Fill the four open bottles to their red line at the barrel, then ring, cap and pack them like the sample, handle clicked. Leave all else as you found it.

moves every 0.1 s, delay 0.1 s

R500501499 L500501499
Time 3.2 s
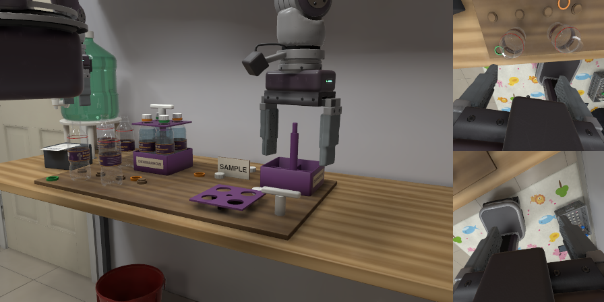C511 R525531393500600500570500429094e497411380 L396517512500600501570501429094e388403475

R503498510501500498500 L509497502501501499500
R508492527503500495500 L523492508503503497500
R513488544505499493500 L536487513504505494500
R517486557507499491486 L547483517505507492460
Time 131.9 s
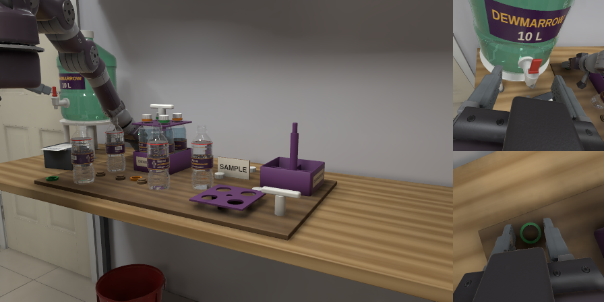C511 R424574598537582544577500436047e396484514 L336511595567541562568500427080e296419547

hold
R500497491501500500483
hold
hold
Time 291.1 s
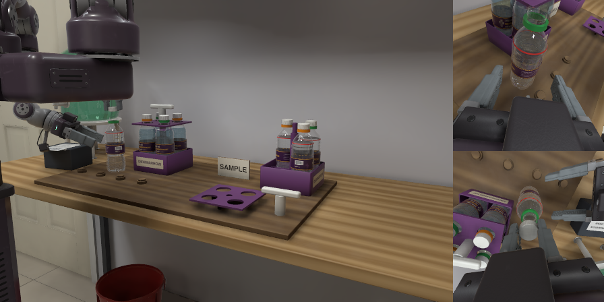C511 R410526545501600501400501505030e422419493 L398550545590542503504500400080e342456544

hold
R501501498
hold
hold
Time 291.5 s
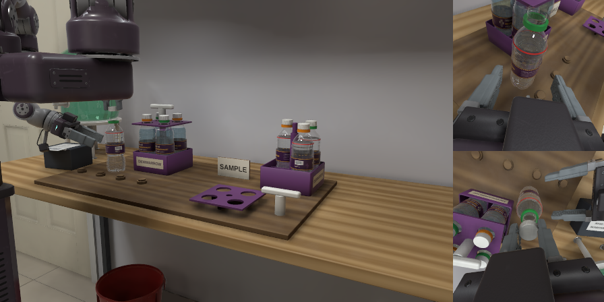C511 R410526545501600501400501505030e422419493 L398550545590542503504500400080e342456544

hold
R499506497500500501507 L513505501
R499512497 L525510503501500500497
R500512498500500501500 L528511502
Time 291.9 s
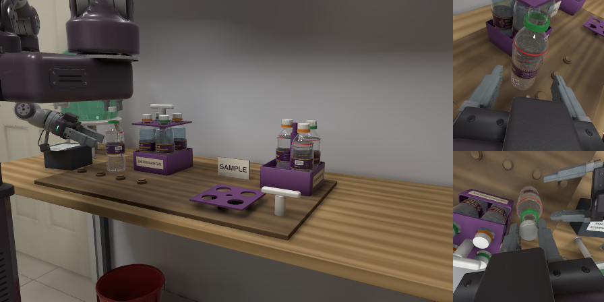C511 R410527545501600501400501505030e422420494 L401551545591542503503500400080e348458545

R500508498 L526510501500499500497
R500506498 L524509500
R499506498 L521508499501500500497
R500506498 L513506499
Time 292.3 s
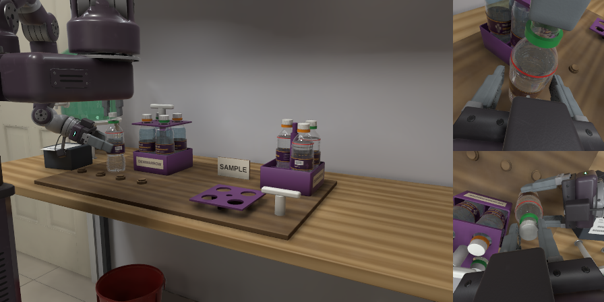C511 R410531545500600500400500505030e422422495 L413555546591542504504500400071e360462546

R500505498 L505503499500500500497
R500504498
L500500498500500500497
hold
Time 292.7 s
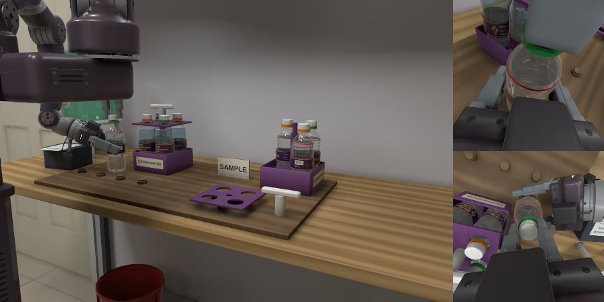C511 R410532545500600500400500505030e421423495 L415556547591542503504500400065e361463546

L500500499500500500497
L500501499
L500501498501500500497
hold
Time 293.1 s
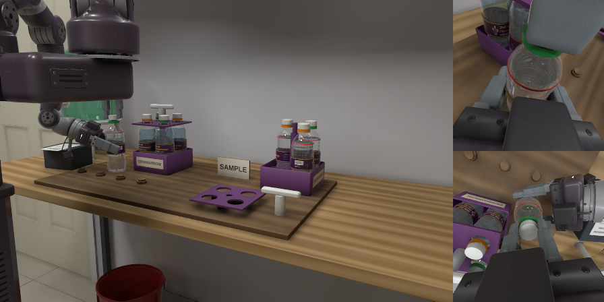C511 R410532545500600500400500505030e422423495 L415556547591542503504500400062e361463546

L500500497500500500497
R500502498500504500492
R500501498500523500500 L500500497500500501497
R500501498501543500500
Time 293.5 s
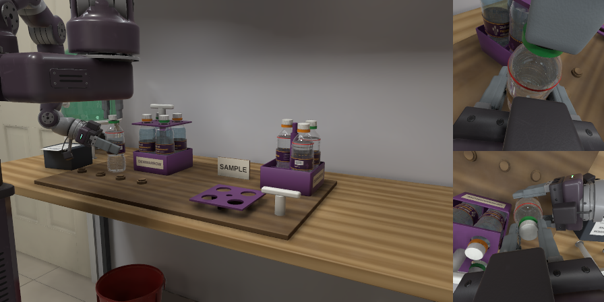C511 R410532545500600500401500512030e422423495 L415556547591542503504500400060e361463546

R500501497501552500504 L500500497500500500497
R500501497500554500500
R500501498500553500500
R500501498500553500500 L500500498500500500497
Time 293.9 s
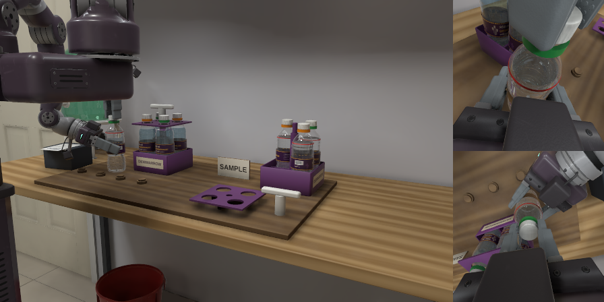C511 R410533545500600501438499578030e421423495 L415556547591542503504500400060e361463546

R500501498500553500500
R500501498500554500500
R500501498500554501500
R500501498500554501500
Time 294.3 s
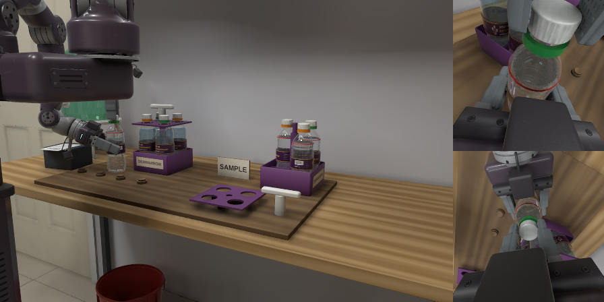C511 R410533545501600501514499599030e421423495 L415556547591542503504500400060e361463546

R500501498500554501500
R500501498500554501500 L500500498500500500497
R500501498500554501500
R500501498500553501500
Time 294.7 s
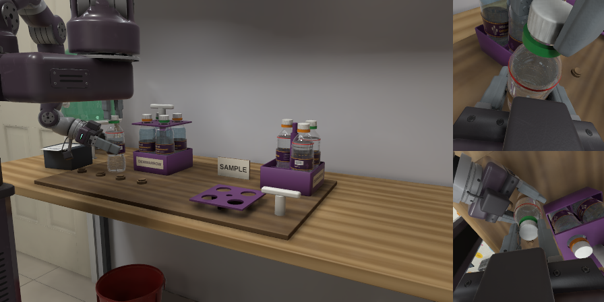C511 R410533545501600500582499557030e421423495 L415556547591542503503500400060e361463546

R499501498500553501500
R499501498500553501500
R499501498501553501500
R500501498501554501500
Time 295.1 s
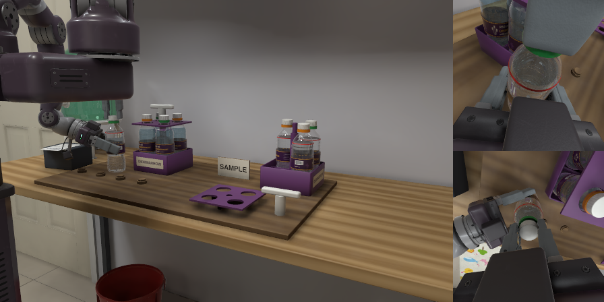C511 R410533545501600499598499479030e421424496 L415556547591542503503500400060e361463546

R500501498501554501500
R500501498501553501500
R499501498501554501500
R499501498501554501500
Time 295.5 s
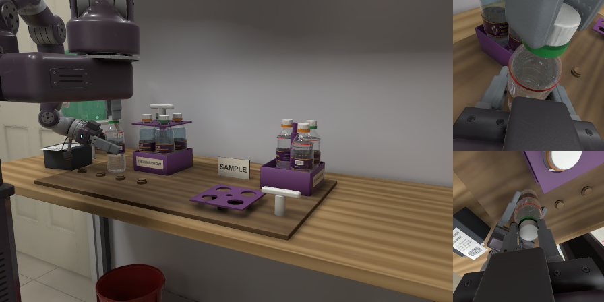C511 R410533545501600499552499415030e421424496 L415556547591542503503500400060e361463546

R500501498501553501500
R500501498501553501500
R500501498501553500500
R499501498501554500500
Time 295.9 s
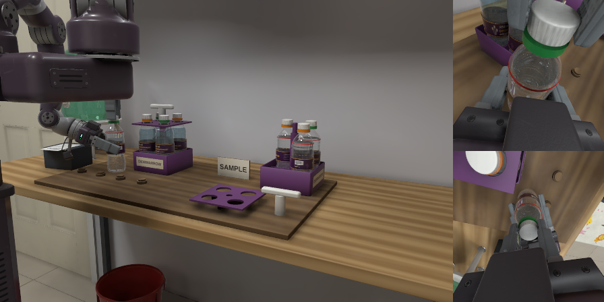C511 R410533545500600499473499404030e422424496 L415556547591542503504500400060e361463546

R499501498501553500500
R500501498501549500500
R500501498501531500500
R500501499501511500500
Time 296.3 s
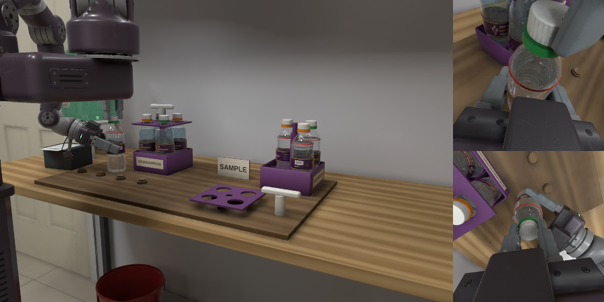C511 R410533545499600500415499448030e422424495 L415556547591542503504500400060e361463546

hold
hold
R500501498501499500510 L500500498
R500501498501499500508
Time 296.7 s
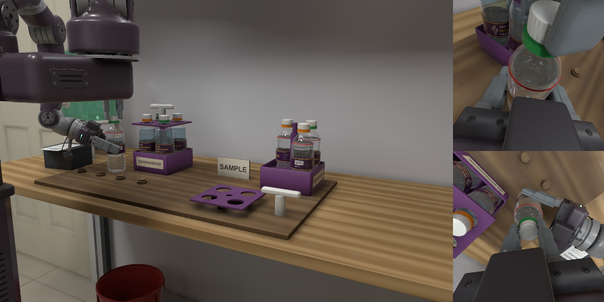C511 R410533545500600500413499452030e422424495 L415556547591542503504500400060e361463546

hold
R500500498
R500500498500497500500
R500501498500482500500
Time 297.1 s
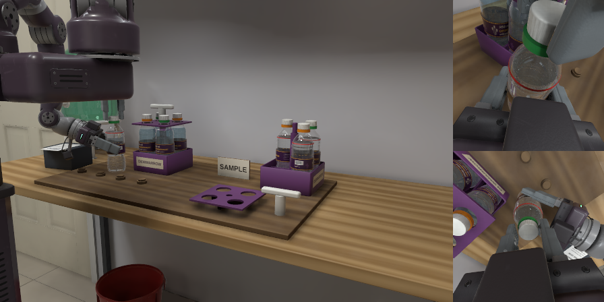C511 R410533545499600500413500450038e422424495 L416556547591542503503500400059e361463546

R500502498500466500500
R500501498500458500500
R500501498500457500500
R500501498500457500500
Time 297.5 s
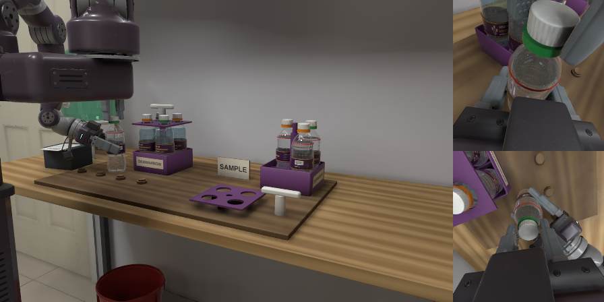C511 R410534545499600500449499414038e422424496 L416556547591542503504500400059e361463546

R500500498500457500500
R500500498500457500500
R500500498501460500500
R500501498500475500500
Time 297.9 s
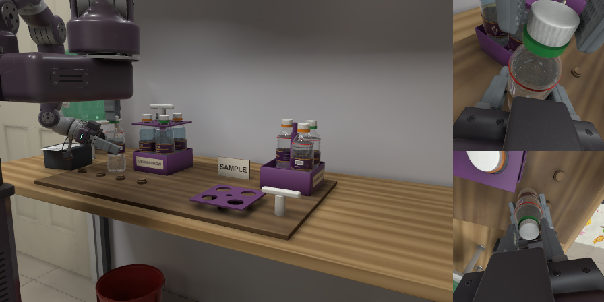C511 R410534545500600500511500401038e422424496 L416556547591542503504500400059e361463546

R500500498500491500486
R501500498
hold
hold
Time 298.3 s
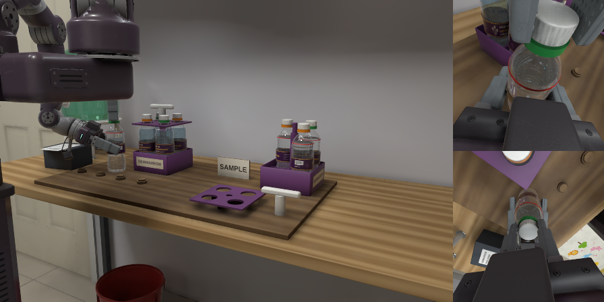C511 R410534545499600499526500404030e422424496 L415556547591542503504500400060e361463546

R500500498501503499491
R500501498501516499500
R500501498500531500500
R501501498500537500500
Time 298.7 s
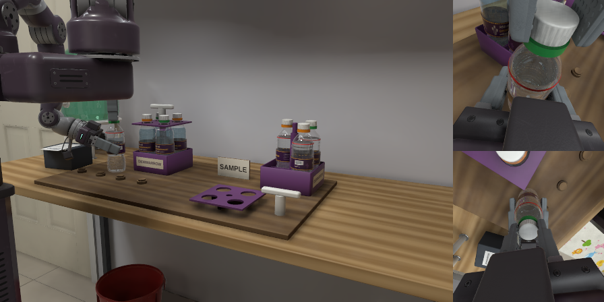C511 R410534545500600499510500400029e422424496 L415556547591542503503500400060e361463546

R501501498501536500500
R501501497501531500500
R500501497500524500500
R500501498500519500500
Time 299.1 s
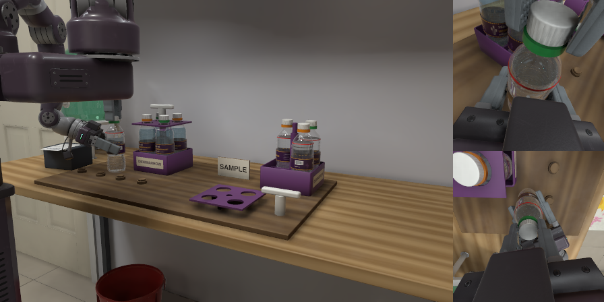C511 R410534545499600500462500407029e422424495 L415556546591542502502500400060e361463546

R500500498500515500500
R500501498501510500500
R500501498500504500500
hold
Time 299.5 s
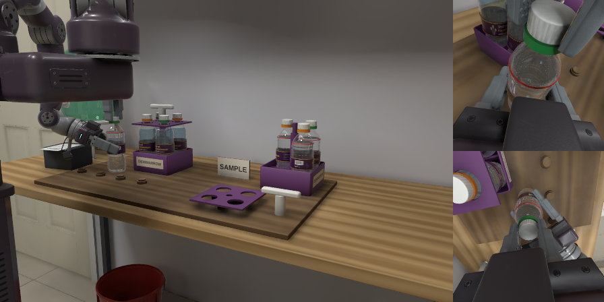C511 R410534545500600500447500415029e422424496 L415556546591542502503500400059e361463546

L501501500500499500497
hold
R499501498500501500500
R499501498500506500500
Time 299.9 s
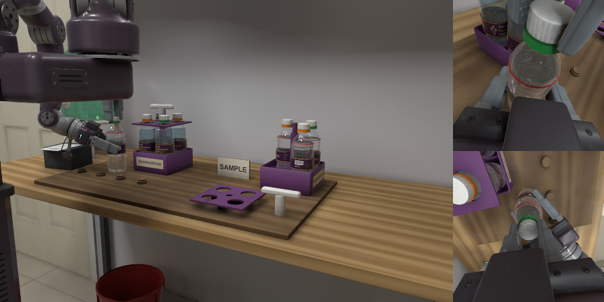C511 R410534545500600500447500415029e422424496 L415556546591542502503500400059e361463546

R499501498500510501500
hold
L503501500501498501497
R499501498501502500500
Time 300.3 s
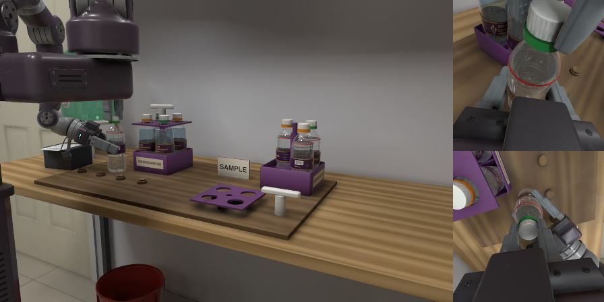C511 R410534545500600500441500420029e422424496 L415556546591542502502500400059e360463546

hold
L502501500500499500500
R499501498500501501500 L502501500500499500497
hold
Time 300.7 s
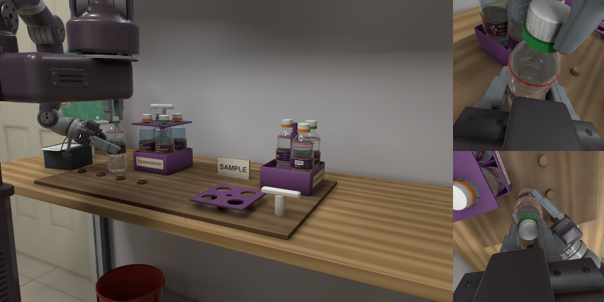C511 R410534545500600500440500420029e422424496 L415556546591542502502500400058e360463546

hold
hold
L500500498500500500500
hold
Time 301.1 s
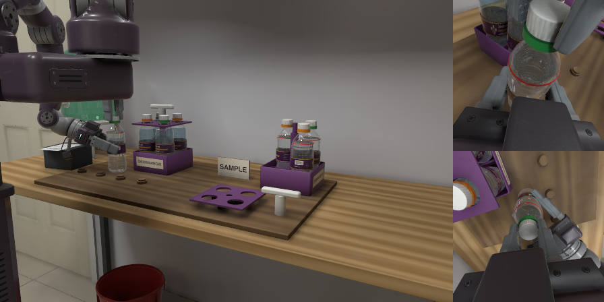C511 R410534545500600500440500420029e422424496 L415556546591542502502500400058e360463546

L501500499
L501500499500499500497
L500500498500500500500
hold
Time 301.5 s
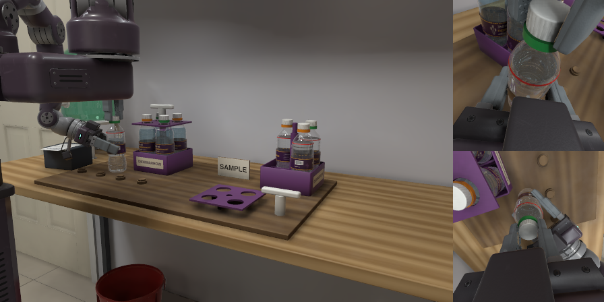C511 R410534545500600500440500420029e422424496 L415556546591542502502500400058e360463546

hold
hold
L501500498500499500522
L501500499500498500500
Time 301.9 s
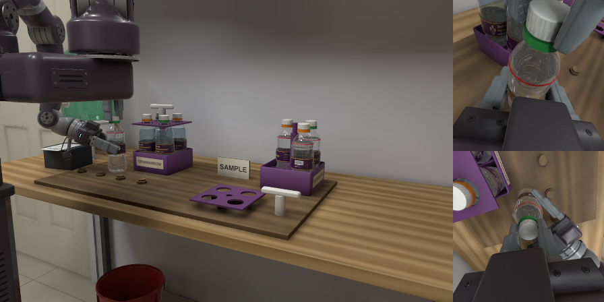C511 R410534545500600500439500420029e422424496 L415556546591542501501500400058e360463546

L501501500500498501500
L501501500500498501500
hold
hold
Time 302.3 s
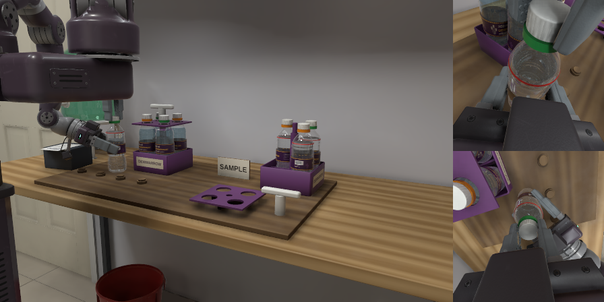C511 R410534545500600500440500420029e422424496 L415556546591542503503500400070e361463546

hold
hold
hold
hold
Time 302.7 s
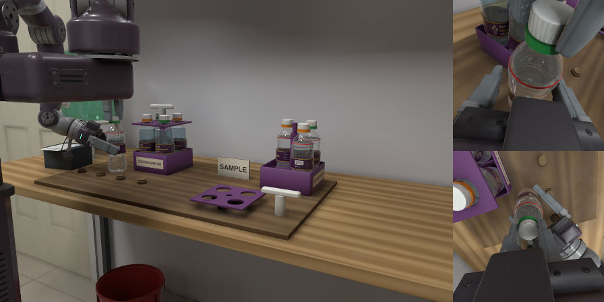C511 R410534545500600500439500421029e422424496 L415556547591542504504500400080e361463546

L496499498
L483495498
R499498498 L470491497
R499489498 L464487496
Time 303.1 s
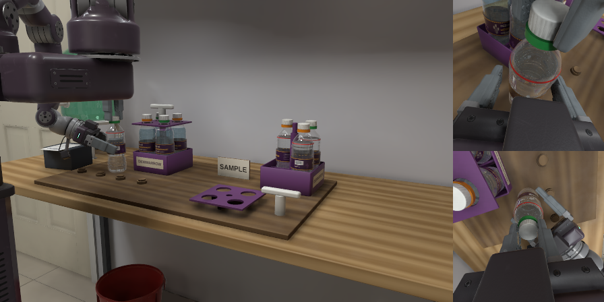C511 R410534545500600500439500421029e422424495 L410555546590542504504500400080e353461546

R500479498 L467484496
R501474497 L479478497
R501476497 L491476498
R501486498 L497485498
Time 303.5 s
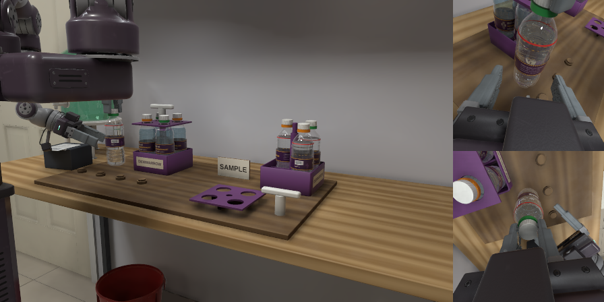C511 R410525545500600500439500420029e423418492 L398546546590543504504500400080e343451544

L499495498
hold
hold
hold
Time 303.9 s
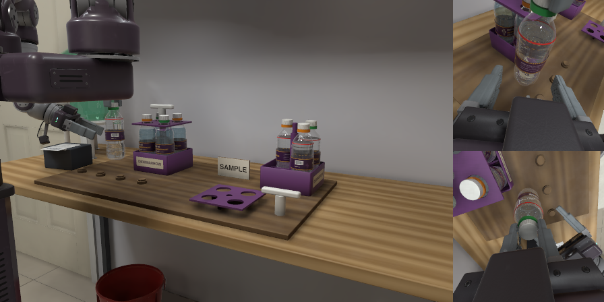C511 R410523545500600500439500420029e423418492 L398544546590543504504500400080e343450543

hold
hold
B499499500
B498497500
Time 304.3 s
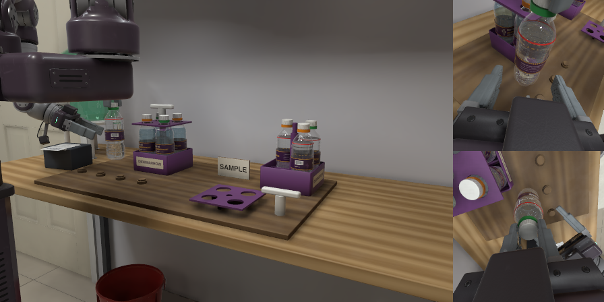C511 R410523545500600500439500420029e423418491 L398544546590542504504500400080e343450543

L500500498 B497496500
B497495500
B496494500
B495494500
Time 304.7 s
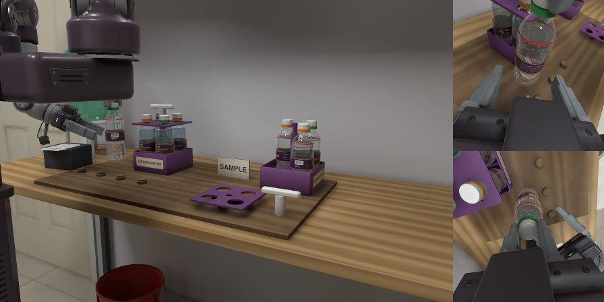C511 R411523543500600500439500420029e424418489 L399543544590542504504500400080e344450541

B495493500
B495492500
B494492500
B494492499
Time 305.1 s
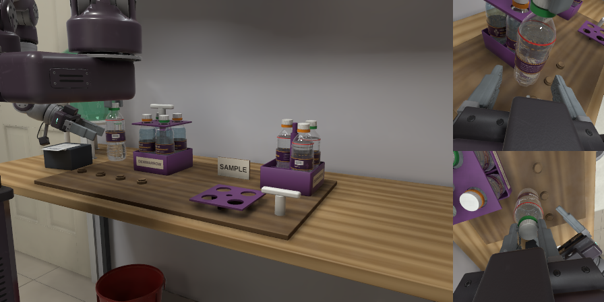C511 R412523539500600500439500420029e426418485 L401544540590542504504500400080e346450537

R500499497 B494492499
B494492500
B495492500
B495493500
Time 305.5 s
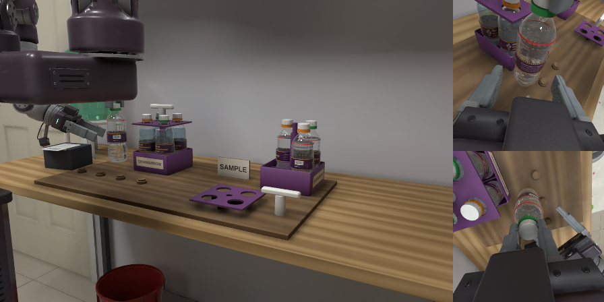C511 R414523535500600500439500421029e427418481 L402544536590542504504500400080e348450533

B496494500
B497495500
B497497500
B498498500
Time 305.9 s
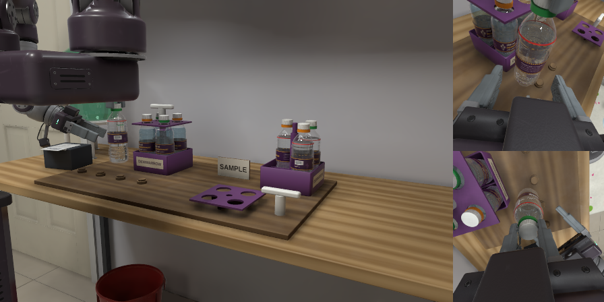C511 R416523533500600500439500421029e428418479 L404544533590543504504500400080e349450531

hold
B499499500
B498497500
B497495500
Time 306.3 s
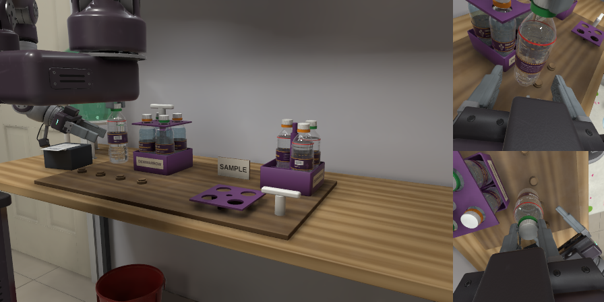C511 R416523532500600500439500421029e429418478 L404544533590542504504500400080e349450530

B496494500
B496495500
B497497500
hold
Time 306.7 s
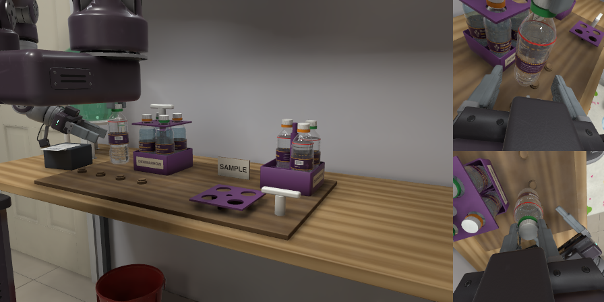C511 R417523529499600500439500421029e430418476 L405543530590543504504500400080e350450528

hold
hold
hold
hold
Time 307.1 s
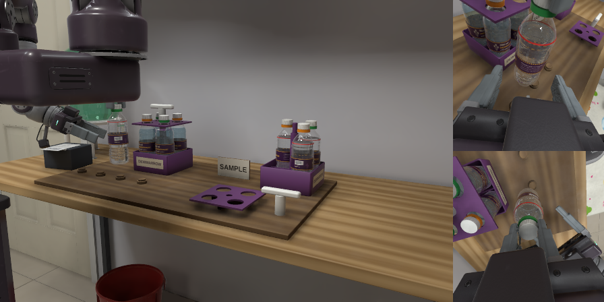C511 R417523529500600500439500421029e430418476 L405544530590542504504500400080e350450528

hold
hold
hold
R517495491500503500500 L500500498
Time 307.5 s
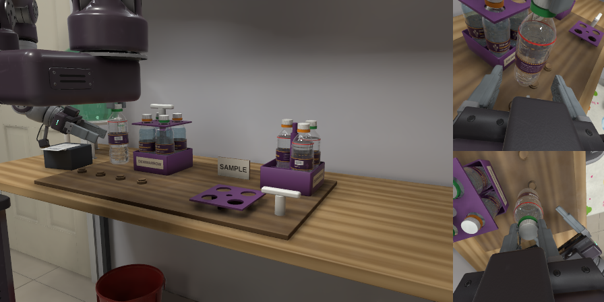C511 R417523529500600500439500421029e430418476 L405544530590542504504500400080e350450528

R536490483500506500500 L501500498
R548486478500508500500
R552485477500509500500
R554484476499509499500
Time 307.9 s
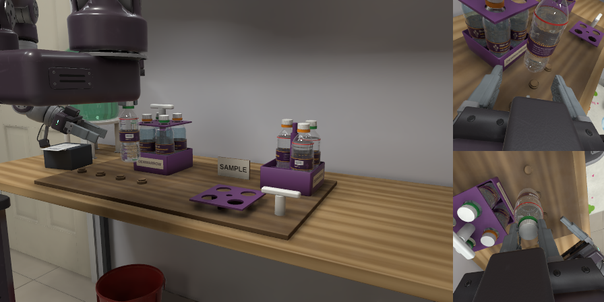C511 R433519523499600501432500427029e441409469 L406543530590542504504500400080e350450528

R554484476499509499500
R554485476500510499500
R554485476500510499500
R555485476499509499500
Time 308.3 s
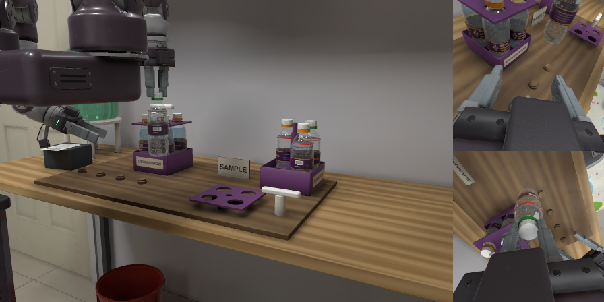C511 R456512513499600501422500437029e452402460 L405543530591542503504500400080e350450528

R556486477499509499500
R557488480500510499500
R557491482500510499500
R556494485499509499500
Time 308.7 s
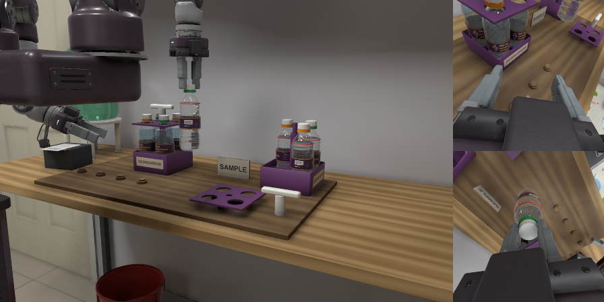C511 R480507504498600501414499449029e463399453 L406543530590542504504500400080e350450528

R554497488499509499500
R551500490500509499500
R548502492500508499500
R546504495500507499500
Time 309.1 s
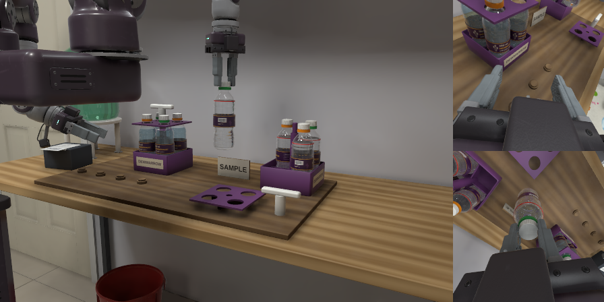C511 R503506500498600500408499461029e474402453 L406543530590543504504500400080e350450528

R546506497500507499500
R546508499500508498500
R545509500500508498500
R541510501501507499500
